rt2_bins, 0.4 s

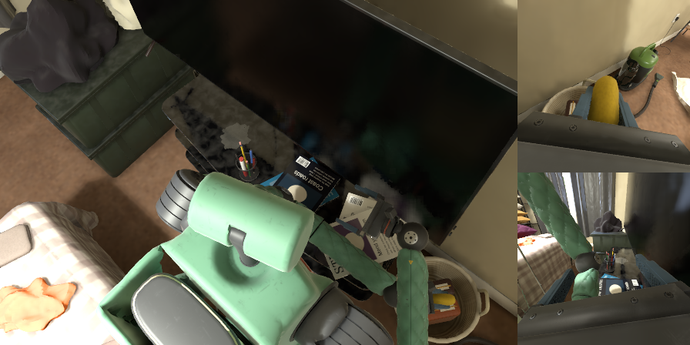R 446 27 848, -15 99 -7, 97 16 21, 110. L 510 -364 483, 59 -63 -51, -75 -67 -4, 37. Camera -67 -278 2219, 27 39 -88, 68 -73 -11

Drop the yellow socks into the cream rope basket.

0 128 128 128 128 128 128 0 148 83 85 133 140 135 178
